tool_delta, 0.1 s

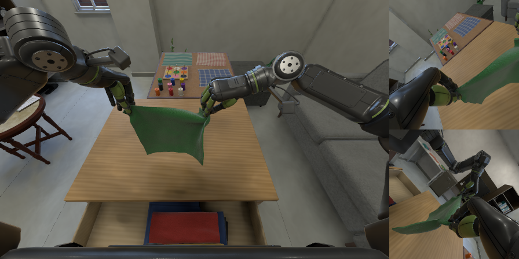R 39 301 320, -45 88 13, -88 -42 -22, 0, tips 14 44 124, 22 51 126, 4 43 123, -13 47 122, -27 49 109. L -196 284 319, 2 100 -9, -10 -9 -99, 0, tips 19 -41 126, 22 -56 127, 8 -51 127, -12 -47 122, -28 -49 109. Base. Head 0 50. Camera 1333, 0 77 64, 100 0 0

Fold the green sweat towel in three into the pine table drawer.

R518500504498496493501t506534481i497478489m500494497r500500500l500500500 L501516510497500500500t502460478i497525488m497512492r500500500l500500500 B500500500
